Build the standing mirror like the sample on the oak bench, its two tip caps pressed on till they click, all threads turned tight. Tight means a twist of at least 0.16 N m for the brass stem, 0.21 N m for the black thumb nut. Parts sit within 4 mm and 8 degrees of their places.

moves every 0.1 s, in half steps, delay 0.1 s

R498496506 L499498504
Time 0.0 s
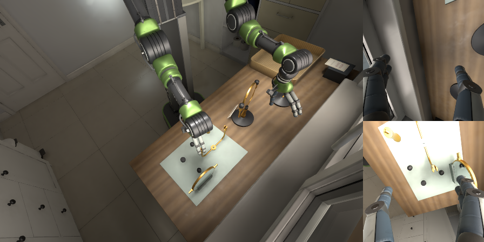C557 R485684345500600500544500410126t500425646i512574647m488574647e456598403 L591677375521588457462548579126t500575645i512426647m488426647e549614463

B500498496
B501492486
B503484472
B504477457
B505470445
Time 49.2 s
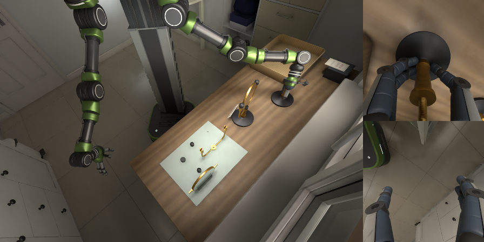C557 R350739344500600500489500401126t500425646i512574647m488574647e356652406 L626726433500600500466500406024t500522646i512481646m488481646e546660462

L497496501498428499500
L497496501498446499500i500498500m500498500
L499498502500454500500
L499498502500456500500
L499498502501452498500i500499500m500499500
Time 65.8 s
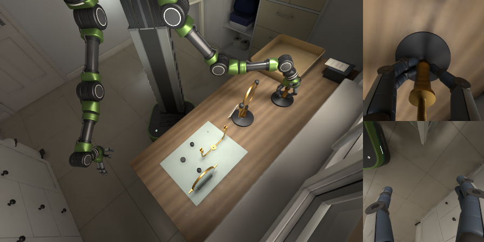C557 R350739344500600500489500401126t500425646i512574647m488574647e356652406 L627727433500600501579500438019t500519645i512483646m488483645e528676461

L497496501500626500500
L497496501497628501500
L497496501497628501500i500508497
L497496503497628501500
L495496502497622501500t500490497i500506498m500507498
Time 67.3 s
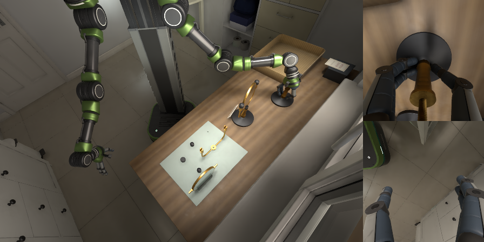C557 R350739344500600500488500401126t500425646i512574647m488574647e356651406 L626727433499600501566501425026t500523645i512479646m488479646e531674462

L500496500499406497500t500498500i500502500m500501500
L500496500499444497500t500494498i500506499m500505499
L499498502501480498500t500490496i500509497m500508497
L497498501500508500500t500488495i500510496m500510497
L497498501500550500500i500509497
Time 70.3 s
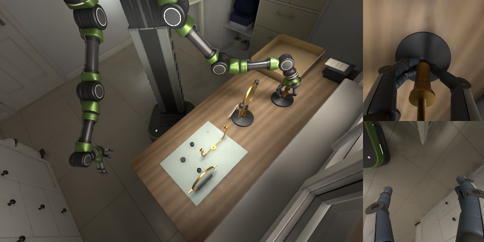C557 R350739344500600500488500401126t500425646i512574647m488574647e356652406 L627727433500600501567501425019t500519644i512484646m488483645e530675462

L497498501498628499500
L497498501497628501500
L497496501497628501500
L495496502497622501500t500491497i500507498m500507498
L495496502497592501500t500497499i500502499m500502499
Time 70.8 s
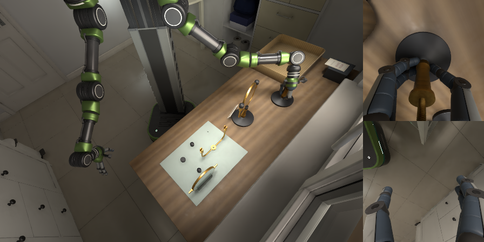C557 R350739344500600500488500401126t500425646i512574647m488574647e356651406 L626727432501600501478501402019t500519644i512484646m488483645e545661462

Lt500501500i500499500m500499500
L497498501500482500500t500502500i500498500m500498500
L499498502502424501500t500502500i500498500m500498500
L499498502500384500500
L499496502500370500500m500499500
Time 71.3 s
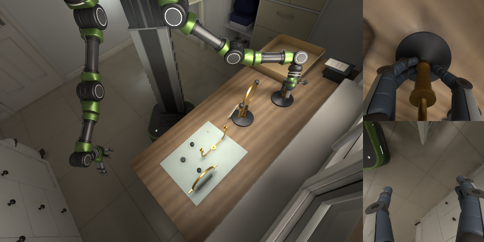C557 R350739344500600500488500401126t500425646i512574647m488574647e356652406 L627727433500600501493501400024t500522644i512481646m488480646e542664462

L497498501498368499500
L497498501498368499500
L497498501499368497500
L500496500501374498500t500500501i500498501m500499501
L500496500501406498500t500499500i500501500m500501500
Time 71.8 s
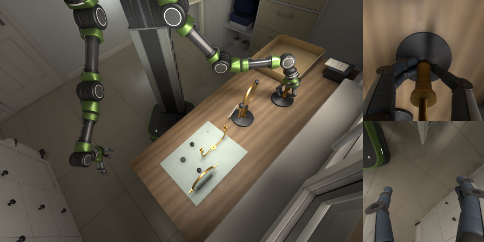C557 R350739344500600500488500401126t500425646i512574647m488574647e356651406 L626727433499600501579501439025t500523645i512480646m488479646e528676461

L500496500499442497500t500495499i500504499m500504499
L499498502t500491497i500508498m500508498
Lt500501501i500498500m500499501
L499498502500498500500i500496501m500497501
Lt500503502i500495501m500497501
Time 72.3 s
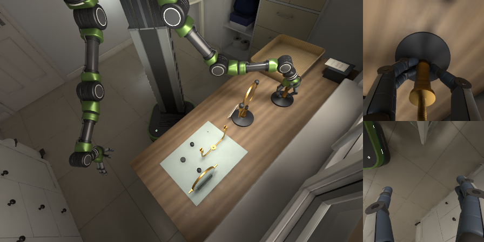C557 R350739344500600500488500401126t500425646i512574647m488574647e356652406 L627727433500600500592500461024t500521645i512481646m488480646e527677460

Li500498501
L497498501500502500500t500496500i500504500m500504500
L497498501500508500500t500496498i500504499m500503499
L497498501499520502500t500496500i500504500m500503500
L497500501499554502500t500496499i500503499m500503499
L497498501499590502500t500490497i500507498m500507498
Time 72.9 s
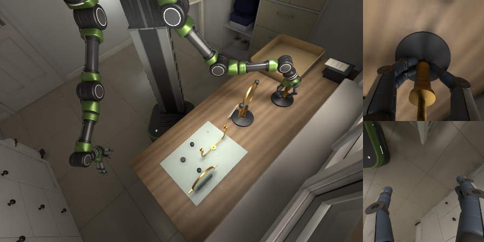C557 R350739344500600500488500401126t500425646i512574647m488574647e356652406 L627727432500600500589500454021t500520646i512482647m488481647e528676460

L497498503500614500500t500486494i500510496m500510496
L497498501498624499500t500487495i500509497m500507498
L497496503498628499500m500507498
L497496503498628499500t500489496
L497496503497628501500t500490497i500507498m500506498
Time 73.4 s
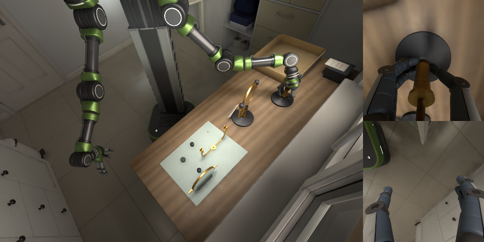C557 R350739344500600500488500401126t500425646i512574647m488574647e356652406 L626727432500600501525501403018t500519645i512483646m488483646e538668463

L497496503497622501500t500493498i500505499m500504499
L495496502497592501500t500497499i500502499m500502499
Lt500501500i500499500m500499500
L497498501499482502500t500502500i500498500m500498500
L499498502502430501500t500503500i500497500m500497500
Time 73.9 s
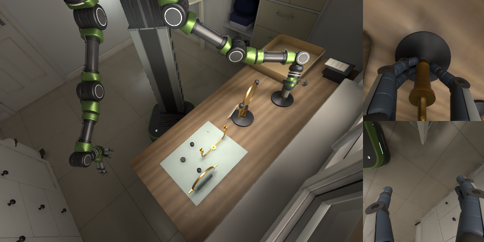C557 R350739344500600500489500401126t500425646i512574647m488574647e356651406 L626727432501600500458500409021t500520645i512481646m488482646e548657461

L499498502500414500500t500503500i500497500m500497500
L497496501500428500500
L497496501498446499500i500498500m500498500
L499498502500454500500m500498500
L499500502500456500500t500501500i500499500
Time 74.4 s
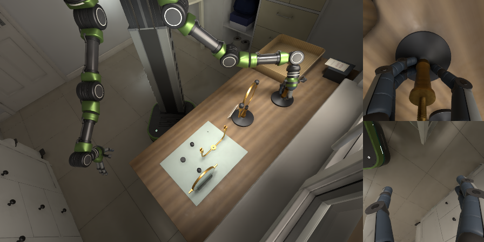C557 R350739344500600500488500401126t500425646i512574647m488574647e356651406 L626727432500600500509500400028t500523645i512478646m488478646e539667463

L499498502500456500500i500499500
L497498501500458500500
L499498502501458498500i500499500
L499498502501458498500
L499498504500456500500
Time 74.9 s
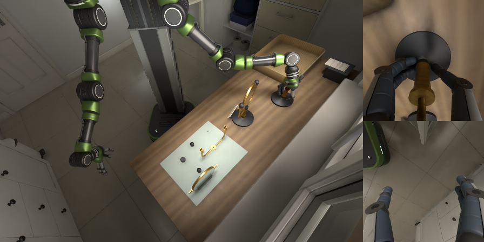C557 R350739344500600500488500401126t500425646i512574647m488574647e356651406 L626727432500600501540501408030t500524645i512477646m488477646e534672462

L499498504500456500500
L499498502500452500500t500499500i500501500
L499498502500428500500t500499500
L497498501500406500500t500497500i500503500m500503500
L499498502501414498500t500497499m500502500
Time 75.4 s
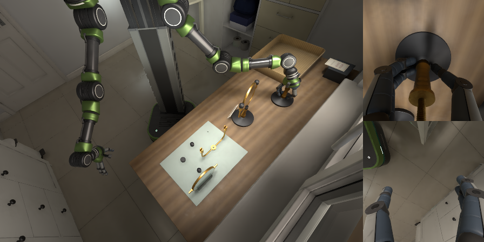C557 R350739344500600500488500401126t500425646i512574647m488574647e356651406 L627727433499600500579501439028t500523645i512478646m488478646e529676461

L500496500499444497500t500497500i500503500
L499498502501480498500t500496500i500504500m500504500
L499498502500510500500t500498500i500502500m500501500
L497498503500552500500t500493498i500505499m500505499
L497498501500590500500t500488495i500509497m500508497
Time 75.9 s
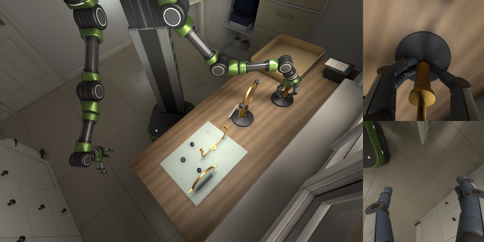C557 R350739344500600500488500401126t500425646i512574647m488574647e356652406 L627727433499600500587501450021t500520645i512481647m488481646e528676460

L496498501500616500500t500487494i500510496m500510497
L496498501500626500500t500485494i500510496m500509497
L496496501497628501500t500486495i500510497
L495496502497628501500
L495496502497628501500
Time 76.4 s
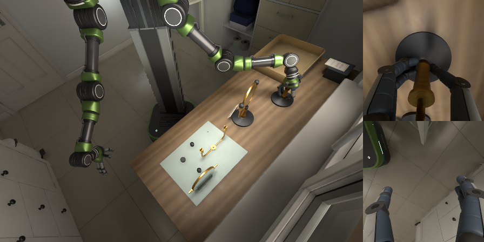C557 R350739344500600500488500401126t500425646i512574647m488574647e356652406 L627727432500600502525502403018t500519644i512483646m488483645e538668462

L495496502497622501500t500490497i500507498m500507499
L495496502497594501500t500496499i500503499m500502499
L496496501497550501500t500501500i500499500m500499500
L497498501497482501500t500502500i500498500m500498500
L499498502500428500500t500503500i500497500m500497500
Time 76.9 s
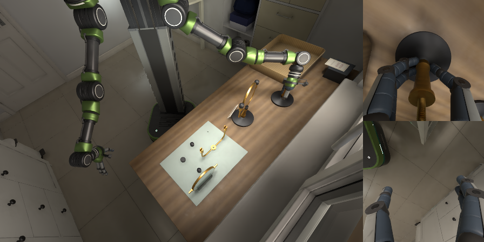C557 R350739344500600500488500401126t500425646i512574647m488574647e356651406 L626727432500600501458501409021t500520645i512482646m488482646e549656461

L499498502500414500500
L497496501498428499500
L498496499498446499500
L499498502498454499500i500498500m500498500
L499498502500456500500t500501500
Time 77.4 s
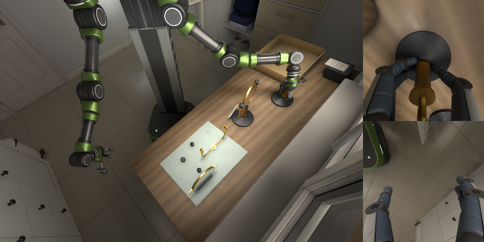C557 R350739344500600500488500401126t500425646i512574647m488574647e356651406 L626727432500600500509500400026t500523645i512479646m488479646e539667463

L499498502500452500500i500498500
L497498501500428500500t500501501m500499501
L499498504501400498500
L499498504501378498500
L499498502501376498500t500497500i500503500m500503500
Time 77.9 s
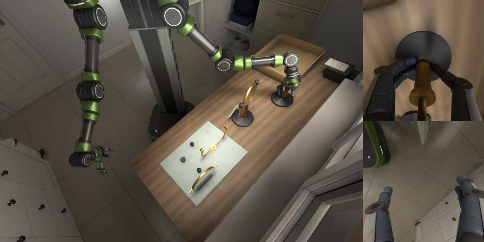C557 R350739344500600500488500401126t500425646i512574647m488574647e356651406 L626727433499600501558501418030t500524646i512477646m488477647e530675462

L500496500499406497500t500496499i500502500m500503499
L500498500499442497500t500496500m500503500
L500498500500480500500t500499500i500504500m500504500
L499498502500510500500t500501500
L497498501500552500500t500496498i500502499m500502499
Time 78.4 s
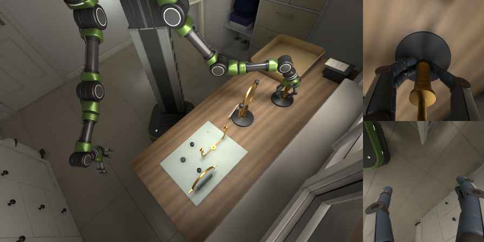C557 R350739344500600500488500401126t500425646i512574647m488574647e356652406 L627727432500600500591500458023t500521646i512480646m488481647e527677460

L497498501500590500500t500490496i500505498m500506497
L497498501500616500500t500484494i500509496m500509496
L497498501500626500500i500508497m500508497
L497496503497628501500i500508498m500508498
L497496503497628501500
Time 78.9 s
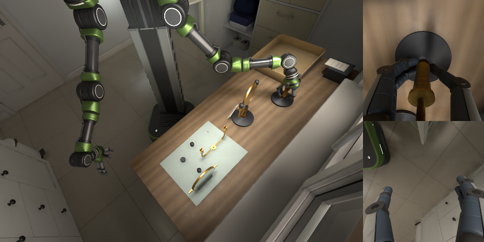C557 R350739344500600500488500401126t500425646i512574647m488574647e356652406 L626727432500600502542502409018t500519644i512483645m488483645e535671462

L497496503497628501500
L497496503497622501500t500490497i500506498m500506498
L497496501497594501500t500497499i500502499m500502499
L497496501497556501500t500501500i500499500m500499500
L497496501499512502500t500502500i500498500m500498500
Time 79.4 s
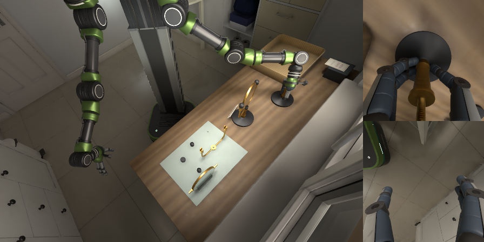C557 R350739344500600500488500401126t500425646i512574647m488574647e356652406 L626727432500600501461501408020t500519645i512482645m488482646e549655461

L497496501500482500500t500502500i500497500m500497500
L497498501500464500500i500498500m500498500
L497498503500458500500
L499498504500456500500t500501500i500499500m500499500
L499498502500456500500t500502500i500498500m500498500
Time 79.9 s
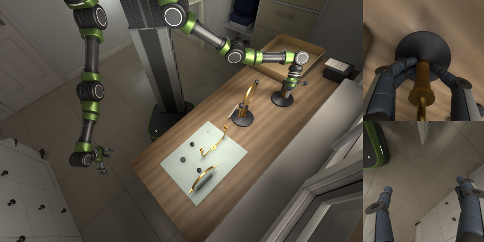C557 R350739344500600500489500401126t500425646i512574647m488574647e356651406 L626727432500600501475501403025t500522645i512479646m488480646e545661462

L499498502498456499500
L497498501498456499500i500499501
L497498501500456500500t500501501i500499501m500499501
L497498501500456500500m500499501
L499498502500456500500
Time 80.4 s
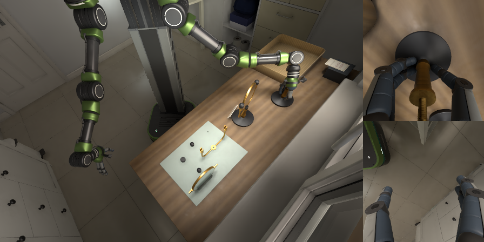C557 R350739344500600500488500401126t500425646i512574647m488574647e356651406 L626727432499600500512500401030t500524645i512477647m488477646e539667463

L499498502501452498500
L499498502501428498500
L499498504500400500500
L499498504500378500500
L499498502500376500500t500499500
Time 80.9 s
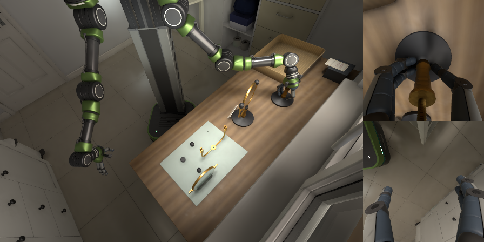C557 R350739344500600500488500401126t500425646i512574647m488574647e356651406 L626727433499600501558501418030t500524646i512477647m488477647e531674462

L500498500499406497500t500496499i500503499m500503499
L500498500499442497500t500498500i500502500m500502500
L500498500501474498500t500495498i500503499m500504499
Lt500501500i500499500m500499500
Lt500501500i500500501m500500501
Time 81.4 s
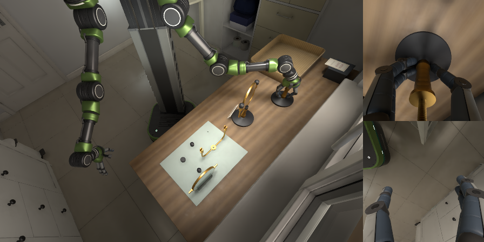C557 R350739344500600500488500401126t500425646i512574647m488574647e356652406 L627727433500600500592500460024t500521645i512479646m488479646e527677460

Lt500502501i500500501m500500501
hold
Lt500497500i500504500m500504500
L497498501498506499500t500497499i500503499m500502499
L497498503498518499500t500493498i500506498m500506498
L497498503498554499500t500488496i500510497m500510497
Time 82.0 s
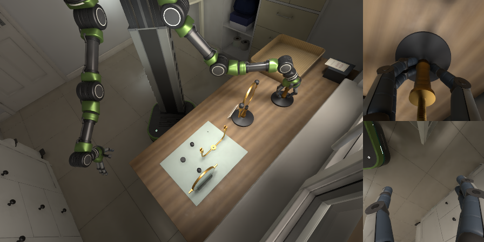C557 R350739344500600500488500401126t500425646i512574647m488574647e356652406 L627727432500600500591500459022t500520645i512481646m488481646e527677460

L497498503500590500500t500486495i500511497m500511497
L497498503500616500500m500509497
L497498501498626499500t500486494m500509497
L497498501497628501500t500486495m500508497
L497496501497628501500t500487495i500508497
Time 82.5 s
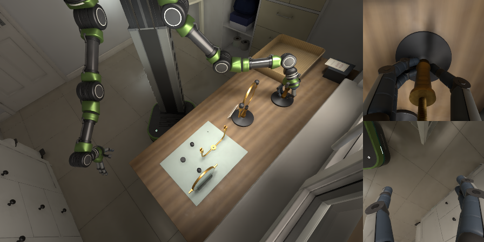C557 R350739344500600500488500401126t500425646i512574647m488574647e356652406 L626727432500600501542501409018t500519645i512484646m488484646e535671463

L497496503497628501500t500488496m500507498
L497496501497622501500t500491497i500506498m500505498
L497496501497588501500t500497499i500502499m500502499
L497496501497548501500t500501500i500499500m500499500
L497496501498520499500
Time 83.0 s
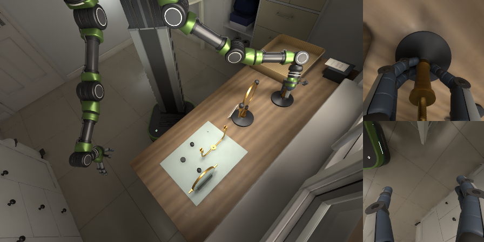C557 R350739344500600500488500401126t500425646i512574647m488574647e356651406 L626727432500600500461500408020t500520645i512482646m488483646e549655461

L497496501500510500500
L497496501500508500500
L497496501500504500500t500503500i500498500m500497500
L497498501500488500500i500497500
L499498502500472500500m500497500
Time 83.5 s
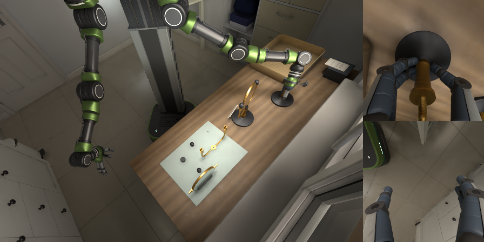C557 R350739344500600500488500401126t500425646i512574647m488574647e356651406 L626727432499600500455500411024t500522645i512480646m488481646e550654461

L499498504500460500500i500497500m500497500
L499498504500458500500
L497498501500456500500
L497498501498452499500m500499500
L499498502500426500500t500501501
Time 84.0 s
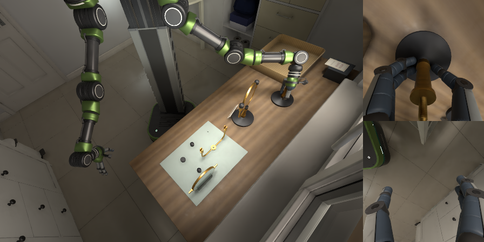C557 R350739344500600500488500401126t500425646i512574647m488574647e356651406 L626727432499600500482500402029t500524645i512477646m488478646e544662462

L499498502501400498500
L499498502501378498500
L497498501501370498500t500499500
L499498502498368499500t500499500m500500501
L499498502498374499500t500497500i500503501m500503501
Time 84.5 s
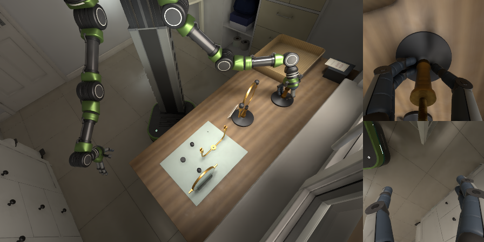C557 R350739344500600500488500401126t500425646i512574647m488574647e356651406 L626727433499600501558501418030t500524646i512477646m488477646e530674462

L500498500499406497500t500496499i500502500m500502500
L500496500499444497500t500496500i500502500m500503500
L500496500501480498500t500497499i500502499m500502499
L497498501500510500500t500493498i500506499m500506499
L497500503500550500500t500488495i500510497m500510497
